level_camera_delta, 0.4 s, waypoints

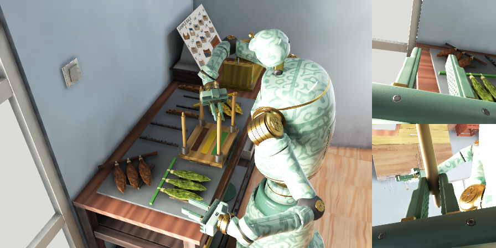R 96 888 1208, 16 50 -85, 98 0 19, 16. L -35 949 791, -86 0 51, 51 0 86, 36. Base. Camera 1156, -3 60 80, 100 5 0

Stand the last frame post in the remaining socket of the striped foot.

R501505500500500500484 L500500500 B500500500
